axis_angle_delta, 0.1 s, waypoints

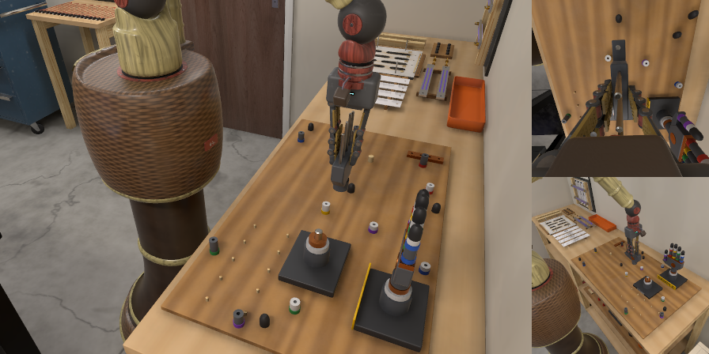R 595 -65 224, 0 1 -100, 100 7 0, 26. Base. Camera 783 -794 693, -37 72 -58, 89 46 0

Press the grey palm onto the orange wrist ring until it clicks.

position: 0.1 -11.8 0.1; rotation: -0.59 -0.76 -0.29 0.3; gripper: 0.0
base: 0.1 0.0 0.0
